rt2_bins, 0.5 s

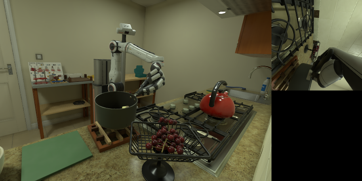R 556 -147 1121, -10 -87 -48, 99 -11 -1, 11, tips 24 49 175, 36 74 177, 9 89 177, -14 61 79, -31 60 72. Base. Camera 1023 -616 1296, -72 64 -26, 65 75 6

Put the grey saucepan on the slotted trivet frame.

0 127 119 97 128 128 128 255 128 128 128 128 128 128 128 128 128 128 128 128 128 128 128 128 128 128
